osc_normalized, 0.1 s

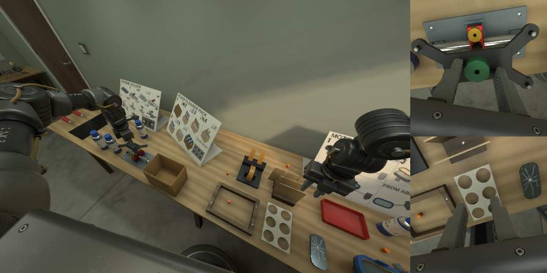R 419 -291 241, 0 0 -100, -34 -94 0, 31. L 526 545 144, -1 0 -100, -57 -82 1, 42. Base. Camera 129 20 725, 68 17 -71, 24 -97 0

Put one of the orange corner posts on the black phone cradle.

[0.000, 0.000, 0.000, 0.000, 0.000, 0.000, 0.44, -0.005, -0.020, 0.041, 0.000, 0.000, 0.000, 0.24, 0.000, 0.000, 0.000]
